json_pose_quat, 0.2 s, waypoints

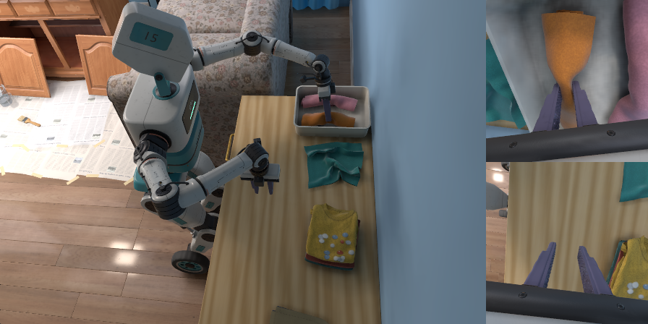R 441 -251 192, 0 14 -99, 100 0 0, 40. L 662 245 50, 17 -26 -95, -1 97 -26, 20. Base. Camera 635 -1082 1493, -18 58 -79, 98 14 -11
{"right": {"position": [0.441, -0.251, 0.192], "rotation": [0.051, -0.706, -0.705, -0.052], "gripper": 0.040}, "left": {"position": [0.662, 0.245, 0.050], "rotation": [0.084, -0.017, 0.988, -0.131], "gripper": 0.020}, "base": [0.000, 0.000, 0.000]}

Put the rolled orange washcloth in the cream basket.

{"left": {"position": [0.662, 0.256, 0.039], "rotation": [0.087, -0.018, 0.988, -0.126], "gripper": 0.019}}
